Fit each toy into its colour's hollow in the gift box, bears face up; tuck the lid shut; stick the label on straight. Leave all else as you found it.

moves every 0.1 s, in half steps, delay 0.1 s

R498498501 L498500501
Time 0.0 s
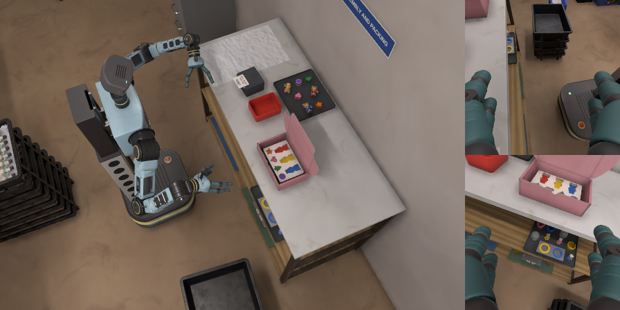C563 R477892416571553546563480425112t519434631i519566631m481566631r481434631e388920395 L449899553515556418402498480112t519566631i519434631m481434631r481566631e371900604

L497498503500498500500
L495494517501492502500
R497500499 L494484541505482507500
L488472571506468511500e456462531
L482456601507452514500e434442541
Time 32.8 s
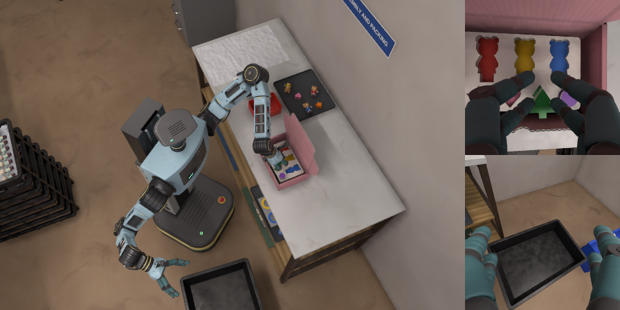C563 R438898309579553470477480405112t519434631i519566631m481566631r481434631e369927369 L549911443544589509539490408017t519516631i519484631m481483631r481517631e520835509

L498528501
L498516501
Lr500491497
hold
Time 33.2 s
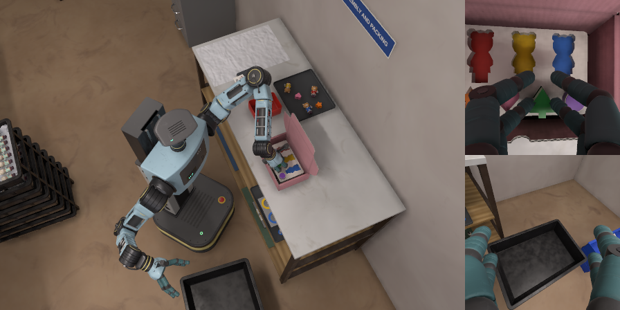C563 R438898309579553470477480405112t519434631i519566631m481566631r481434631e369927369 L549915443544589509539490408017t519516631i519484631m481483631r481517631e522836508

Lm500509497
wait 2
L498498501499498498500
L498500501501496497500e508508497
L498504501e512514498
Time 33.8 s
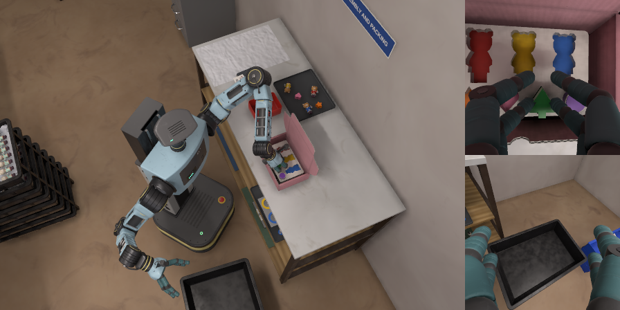C563 R438898309579553470477480405112t519434631i519566631m481566631r481434631e369927369 L549915443544589509539490409017t519516631i519484631m481483631r481517631e522836508

L498508501e513520501
L498510501
L499510503m500510496
L499508503r500491496
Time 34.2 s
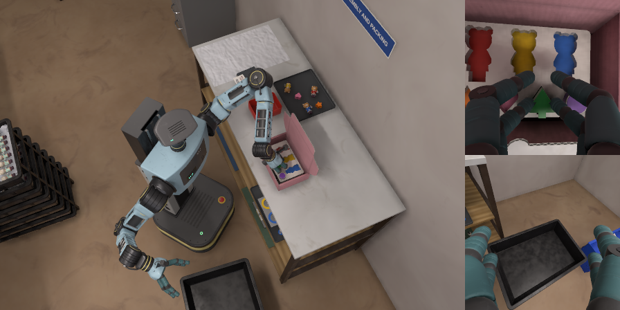C563 R438898309579553470477480405112t519434631i519566631m481566631r481434631e369927369 L549917443544589510540490409017t519516631i519484631m481483631r481517631e524839508

hold
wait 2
Lt500507500i500493500m500501498r500498498
Lm500500498r500499498
Lm500499499r500500498
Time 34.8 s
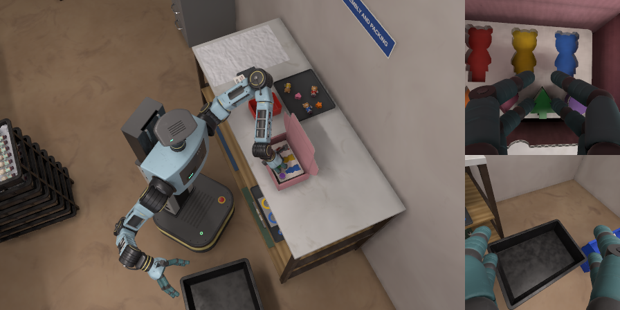C563 R438898309579553470477480405112t519434631i519566631m481566631r481434631e369927369 L549917443544589510540490409023t519520631i519481631m481483630r481518630e524839508

L498500501m500498500r500500499
Lm500497500r500501499
Lm500496501r500501500
Lm500495501r500502501
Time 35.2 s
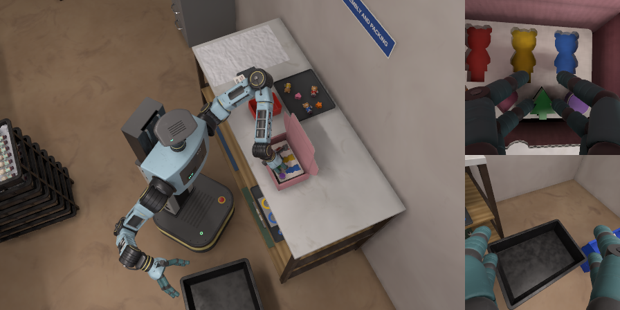C563 R438898309579553470477480405112t519434631i519566631m481566631r481434631e369927369 L548918443544589510540490409031t519523631i519477631m481482629r481519629e524839508

Lm500495502r500503502
Lm500494502r500503502
Lm500494502
Lm500494502r500501500
Lm500493502r500501500
Lm500493502
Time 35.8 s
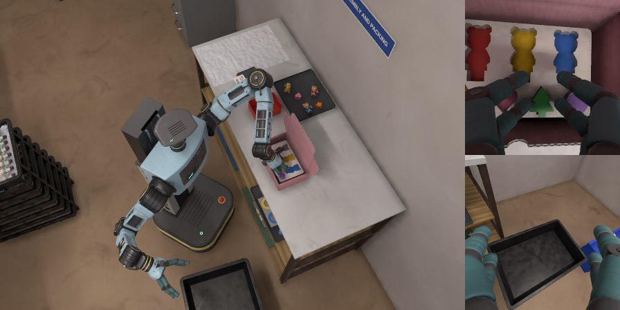C563 R438898309579553470477480405112t519434631i519566631m481566631r481434631e369927369 L548917443544589510540490409031t519523631i519477631m481479630r481523631e524839508

Lm500492502e494488496
Le487474488
L500498504m500492502e479462484
L500482504m500492502e473458491
L498460507
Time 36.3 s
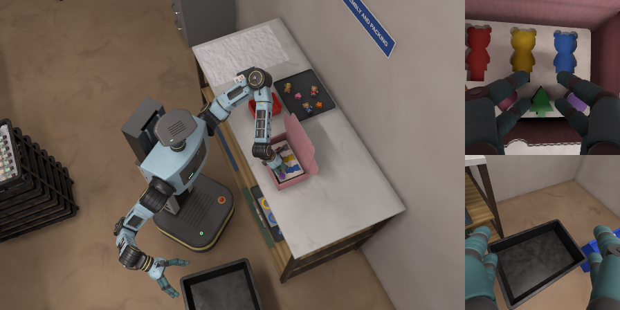C563 R438898309579553470477480405112t519434631i519566631m481566631r481434631e369927369 L548917443544589510540490409031t519523631i519477631m481477631r481523631e521834506

L494428517m500499500
L489406534500502500500m500503499
L481398558499504503500m500505499
L475402582500506504500
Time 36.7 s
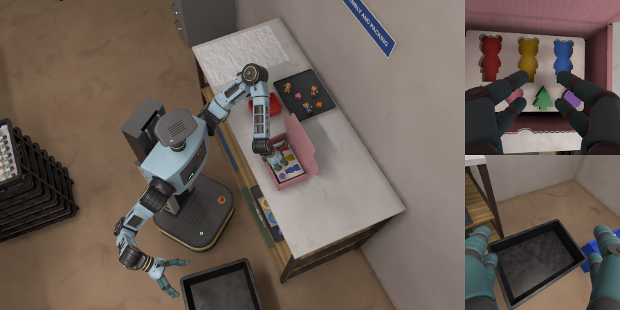C563 R438898309579553470477480405112t519434631i519566631m481566631r481434631e369927369 L548905446545589509540490409031t519523631i519477631m481473632r481523631e514831515

L469412601500508504500
L464422611502508506500
L462430616502510506500e464618616
L466438609504510505500
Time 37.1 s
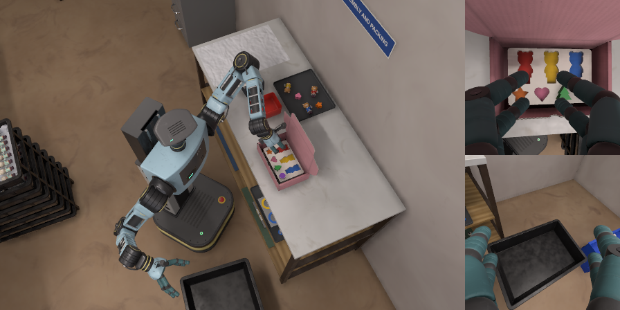C563 R438898309579553470477480405112t519434631i519566631m481566631r481434631e369927369 L543891462543590506536490407031t519523631i519477631m481476631r481523631e506843536

L473454583504508505500
L482470554
L489482534503502503500
L491486527
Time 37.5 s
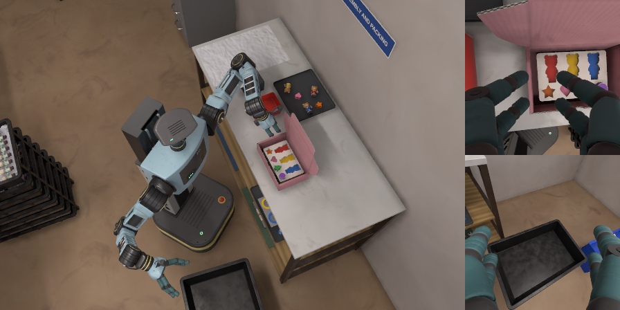C563 R438898310579553470477480405112t519434631i519566631m481566631r481434631e369927369 L539883475541591505531491405031t519523631i519477631m481476631r481523631e505858544

L493486526503502501500
L491486529503502501500
L491486527501502502500
L493486526501502502500e496524508
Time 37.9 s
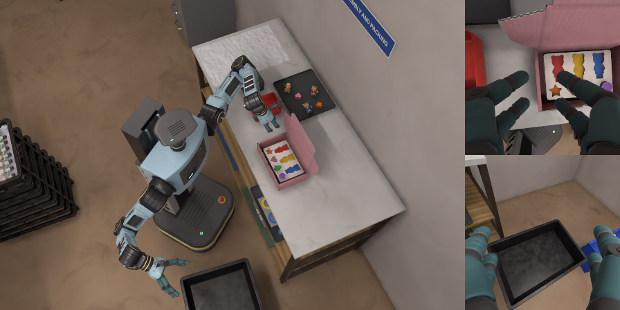C563 R438898310579553470477480405112t519434631i519566631m481566631r481434631e369927369 L538881479540591505530492405031t519523631i519477631m481476631r481523631e506864545

L493484526501502502500e490510508
L493484528503504501500e478498515
L495484532501504502500e466494519
L494484536501504502500e448484526
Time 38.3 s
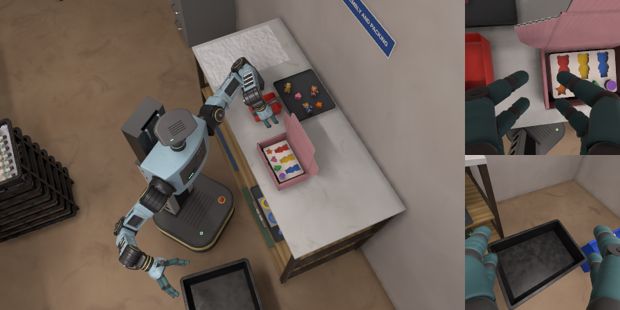C563 R438898310579553470477480405112t519434631i519566631m481566631r481434631e369927369 L537878484540592505528493404031t519523631i519477631m481476631r481523631e503865547

L495484538e436476528
L495484538501504502500e431470526
L496484536e429468522
L496484536499504503500e430474519
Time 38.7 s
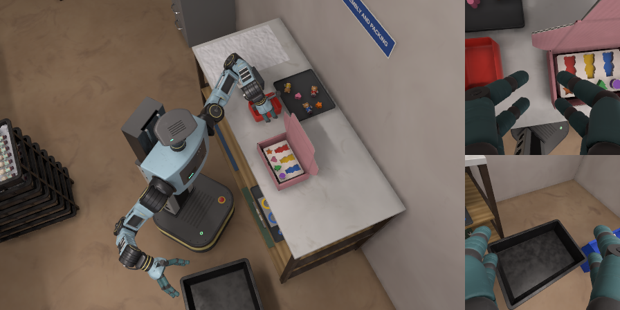C563 R438898310579553470477480405112t519434631i519566631m481566631r481434631e369927369 L536876490539592504527493404031t519523631i519477631m481476631r481523631e492861551

L508484557500506504500e409470519
L523484585500510504500e392466512
L549492603502512506500e405472509
L571506606502514506500
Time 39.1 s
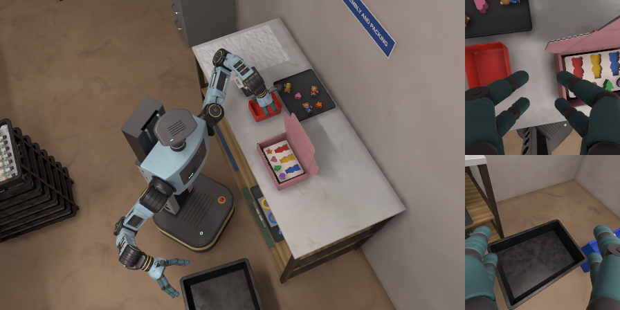C563 R438898310579553470477480405112t519434631i519566631m481566631r481434631e369927369 L538874500536593502523494403031t519523631i519477631m481476631r481523631e477856554

L593526589502514506500
L608544573502516506500
L615556558504514505500
L618562548504514505500
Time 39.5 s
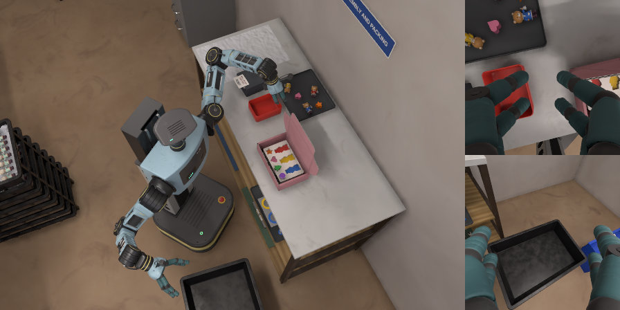C563 R438898310579553470477480405112t519434631i519566631m481566631r481434631e369927369 L553878514532595499514494401031t519523631i519477631m481476631r481523631e479856554

L618564542506514504500
L619564539504514505500
L618564537504514505500
L620564537503512503500
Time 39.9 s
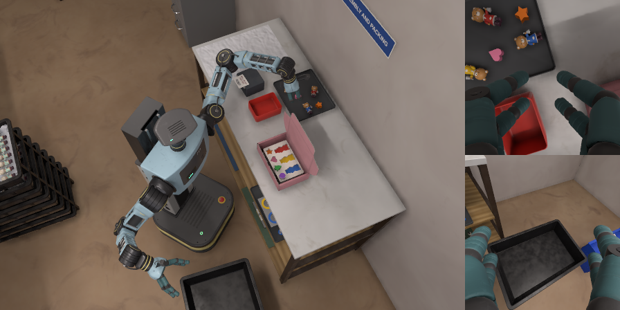C563 R438898310579553470477480405112t519434631i519566631m481566631r481434631e369927369 L573888522528596498506496400031t519523631i519477631m481476631r481523631e493861551

L619564539505512502500
L619566539505510502500
L616568538503510503500e608582430
L613574535503508503500e605566414
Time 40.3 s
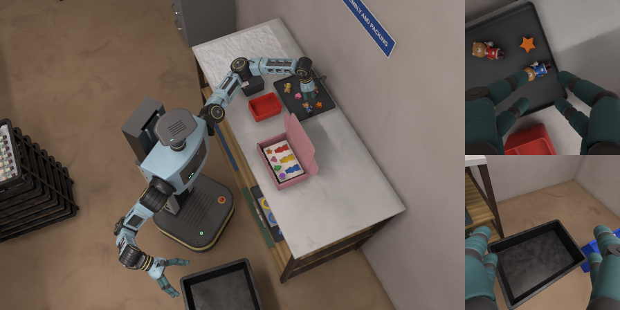C563 R438898310579553470477480405112t519434631i519566631m481566631r481434631e369927369 L592898529526597498499498400031t519523631i519477631m481476631r481523631e511874542

L600576527503508503500
L580576520
L553570510504504500500
L530562506
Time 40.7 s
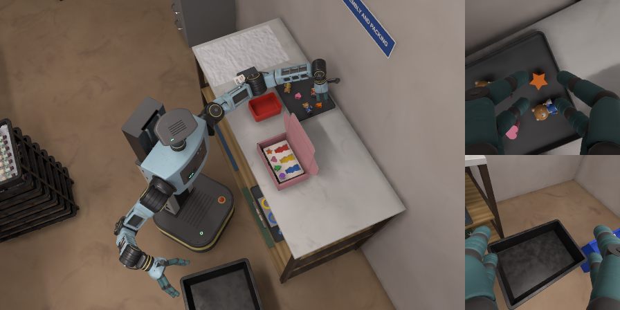C563 R438898310579553470477480405112t519434631i519566631m481566631r481434631e369927369 L608911534523597497495498400031t519523631i519477631m481476631r481523631e523879529

L513544501
hold
hold
L499500496
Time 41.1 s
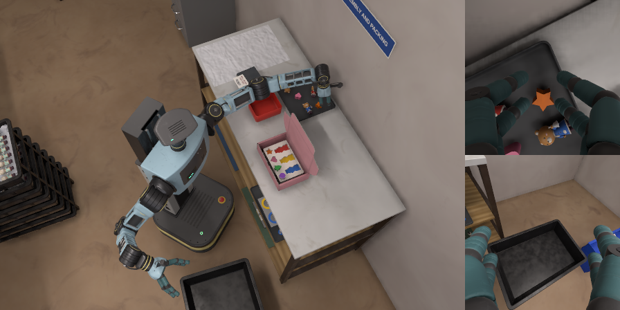C563 R438898310579553470477480405112t519434631i519566631m481566631r481434631e369927369 L611918534523597498495499400031t519523631i519477631m481476631r481523631e524880528

hold
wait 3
L497498499
L497498497
hold
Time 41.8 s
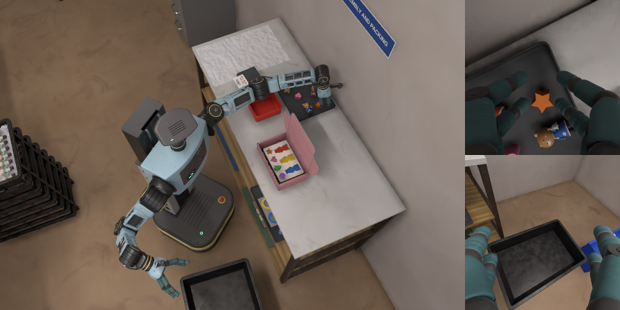C563 R438898310579553470477480405112t519434631i519566631m481566631r481434631e369926369 L611918534523597498495499400031t519523631i519477631m481476631r481523631e524881528

hold
hold
L496510500
L496524500
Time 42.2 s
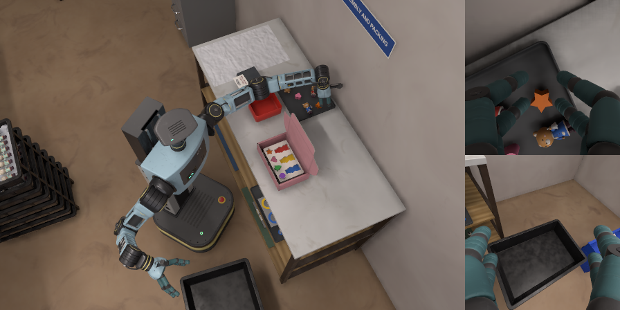C563 R438898310579553470477480405112t519434631i519566631m481566631r481434631e369926369 L611918534523597498495499400031t519523631i519477631m481476631r481523631e524881528

L494534502501502497500
L494534502
L494524502
hold
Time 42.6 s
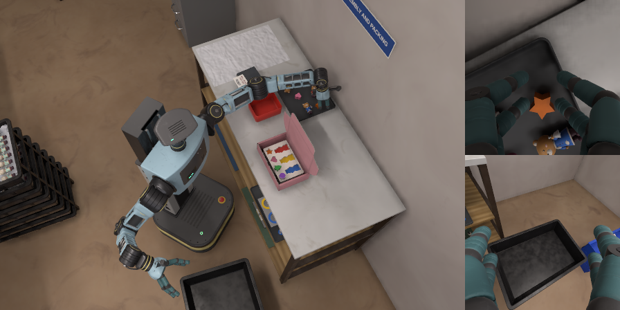C563 R438898310579553470477480405112t519434631i519566631m481566631r481434631e369926369 L611924534524597499494500400031t519523631i519477631m481476631r481523631e522883530

hold
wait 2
Lt500495500i500504500m500505500r500495500
hold
Lt500495500i500504500m500505500r500495500
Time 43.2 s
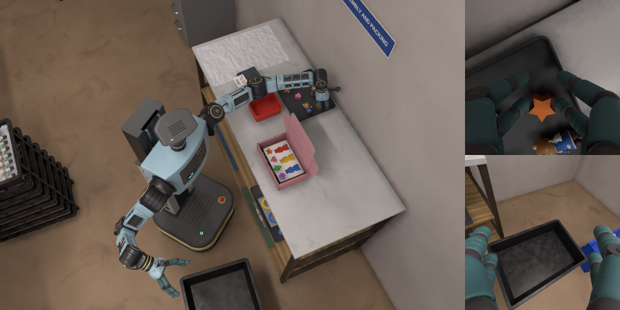C563 R438898310579553470477480405112t519434631i519566631m481566631r481434631e369926369 L611925534524597498494500400027t519521631i519478631m481478631r481522631e522883531

Lt500495500i500504500m500505500r500495500
Lt500499500i500502500m500502500r500499500
Lt500496498i500506498m500506498r500494498
Lt500492497i500511496m500512496r500488496
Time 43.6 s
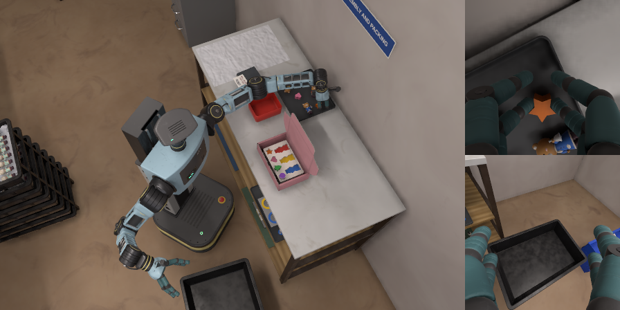C563 R438898310579553470477480405112t519434631i519566631m481566631r481434631e369926369 L611924534524597498494500400019t519517631i519482631m481482631r481518631e522883531

Lt500489496i500516494m500518493r500482493
L497490499t500491497i500513495m500517493
L497474499t500506503i500494504m500500501r500500501
L488448496i500490505
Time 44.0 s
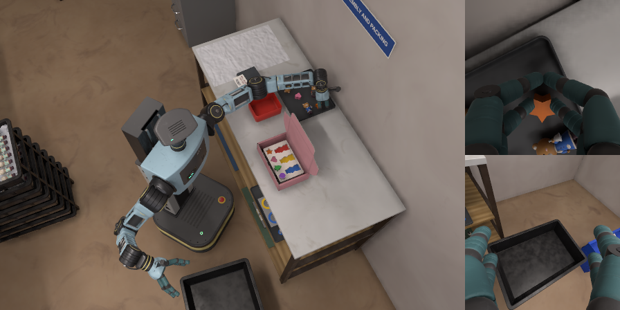C563 R438898310579553470477480405112t519434631i519566631m481566631r481434631e369926369 L611924534524597498494500400000t519507628i519494626m481485631r481515630e522882530

L473420491i500491504
L450406485500502500500
L420408474499502503500m500502499
L398422467500504504500
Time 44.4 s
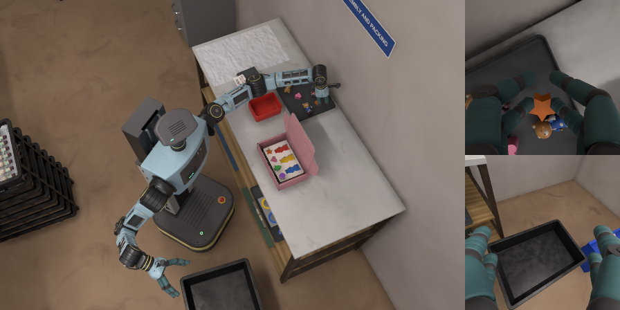C563 R438898310579553470477480405112t519434631i519566631m481566631r481434631e369927369 L606912532525597498494500400014t519515631i519485631m481483632r481517632e517878536

L381438461500504506500m500503499r500498499
L373448455501506508500r500497499
L369452452499506509500m500503499
L367456453497506510500r500497499
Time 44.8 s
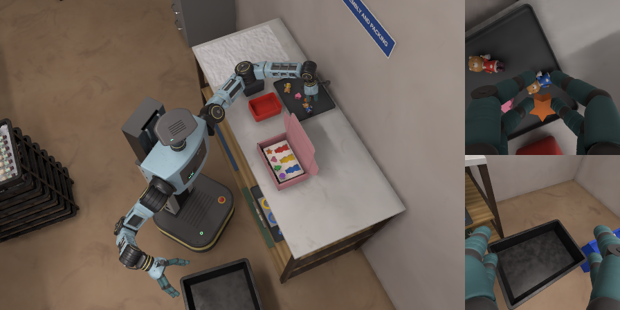C563 R438898310579553470477480405112t519434631i519566631m481566631r481434631e369926369 L587901526523597499491501400015t519516631i519485631m481483632r481517632e502866548

L370456454497506510500e409442530
L369456457497506510500m500503499r500496499
L371456456498506507500m500504499
L372458454498506505500
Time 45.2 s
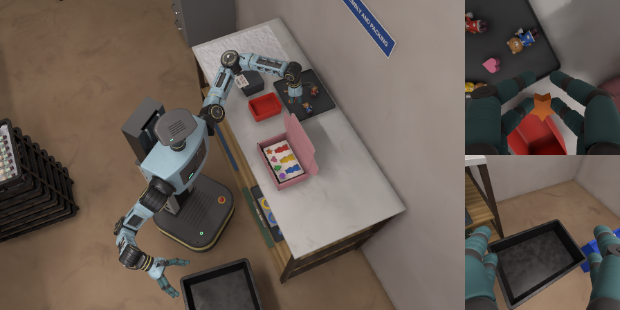C563 R438898310579553470477480405112t519434631i519566631m481566631r481434631e369926369 L566894519519598498488501401015t519516631i519485631m481484631r481517631e487857552

L374460447499508503500
L379468434499508503500
L389476419498508501500r500495498
L409492404497506499500m500504498
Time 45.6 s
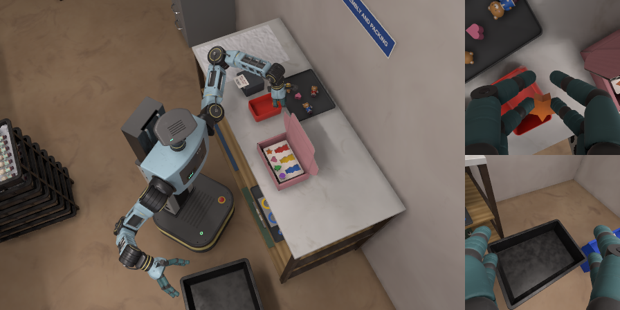C563 R438898310579553470477480405112t519434631i519566631m481566631r481434631e369926369 L546887510519598498484501401015t519516631i519485631m481484631r481517632e474854553

L433510388497506497500
L463530377497506497500m500505498
L491544373497506497500
L513554374497506497500e647544471
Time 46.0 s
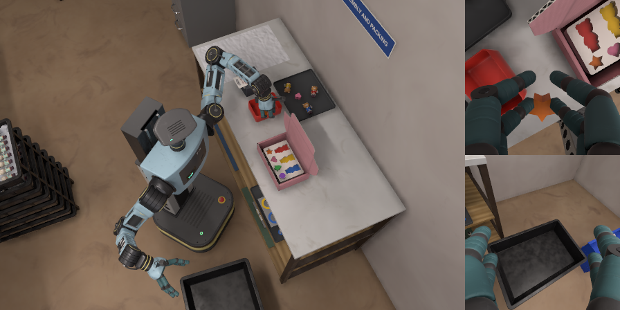C563 R438898310579553470477480405112t519434631i519566631m481566631r481434631e369926369 L535889492521598497481501402015t519516631i519485631m481483631r481516631e482854552

L525560378496506495500e675598454
L529562387m500506499e677650432
L527560400494502496500r500495499e649658417
L521556418497502497500e603622421
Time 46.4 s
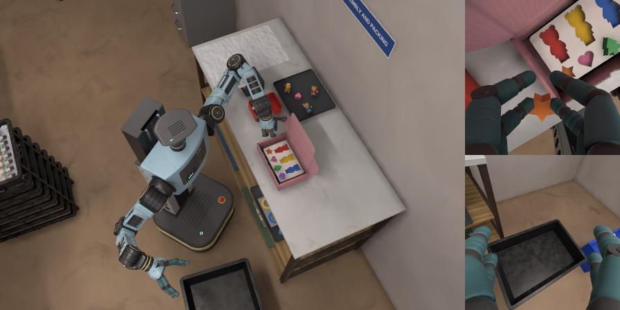C563 R438898310579553470477480405112t519434631i519566631m481566631r481434631e369927369 L539899472523597496478501403015t519516631i519485631m481484631r481516631e510874543

L513550442m500506498e556576445
L506540464
Lr500494498
hold
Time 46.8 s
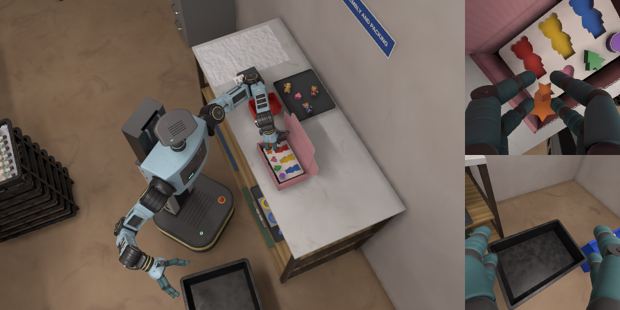C563 R438898309579553470477480405112t519434631i519566631m481566631r481434631e369927369 L541907463524597495477500403015t519516631i519485631m481484631r481516632e517884535

Lm500506498
hold
Lr500493498
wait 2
Lr500493497
L501500502
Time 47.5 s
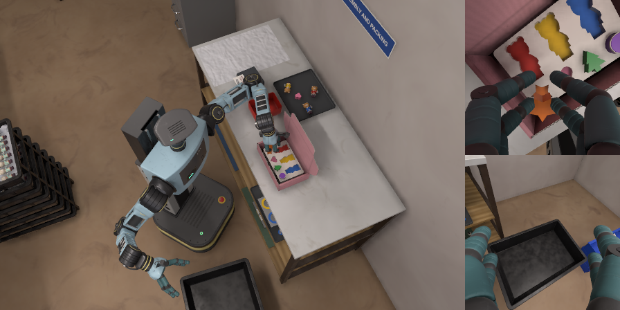C563 R438898310579553470477480405112t519434631i519566631m481566631r481434631e369927369 L541908463524597494477500403015t519516631i519485631m481484631r481516631e517884535

hold
hold
L498500501
Lr500493498
